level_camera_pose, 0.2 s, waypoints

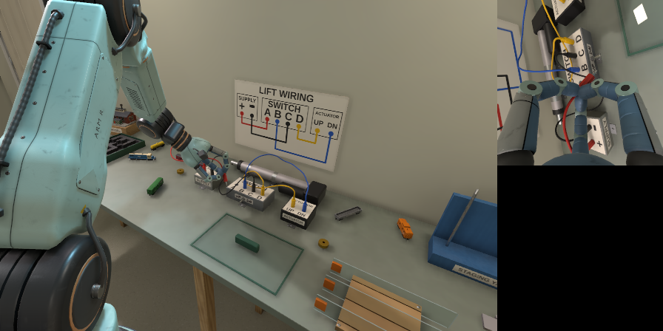R -68 420 693, 71 70 9, -70 72 -2, 0, tips 0 -9 133, 5 3 130, -8 6 133. Base. Camera 1391, 1 49 87, 100 -2 0
R483605423571570509430572498000t500500500i500500500m500500500 B500500500

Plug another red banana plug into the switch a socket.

R484605426573568510433567532001t500514489i486492488m518489483
